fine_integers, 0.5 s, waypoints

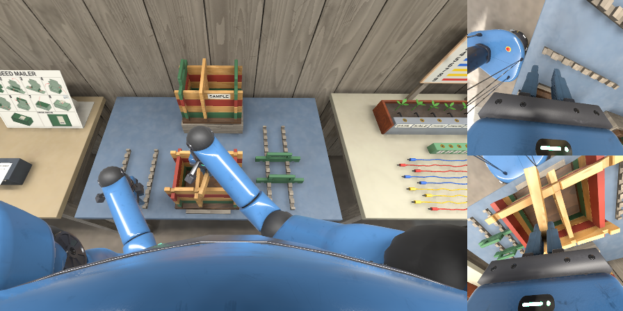R 410 94 249, 1 1 -100, 24 97 1, 13. L 346 385 117, 0 0 -100, 96 27 0, 29. Base. Head 0 62. Camera 95 0 967, 47 0 -88, 0 -100 0
41009,9428,24946,3706,31088,172,1319,34579,38485,11732,-19030,-24973,11,2861,0,0,0,11,10823

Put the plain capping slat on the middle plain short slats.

42085,14380,24320,190,31453,-11,0,34572,38470,11717,-19021,-24963,-18,2861,9,0,-1,8,10823
